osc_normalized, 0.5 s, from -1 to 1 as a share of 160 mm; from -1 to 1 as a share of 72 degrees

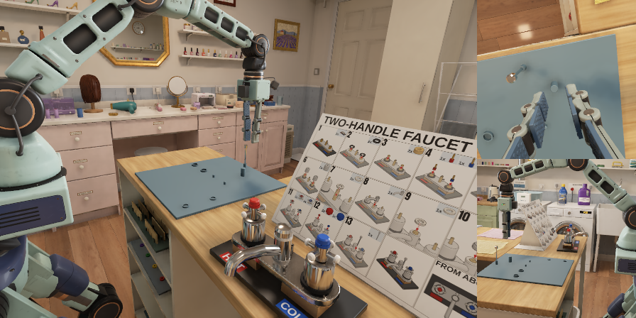R 642 24 153, 0 -1 -100, 9 -100 1, 28. Base. Camera 90 -685 362, 55 77 -31, 82 -57 3

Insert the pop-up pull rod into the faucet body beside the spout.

[0.162, 0.342, -0.099, 0.005, 0.001, -0.001, 0.60, 0.000, 0.000, 0.000]
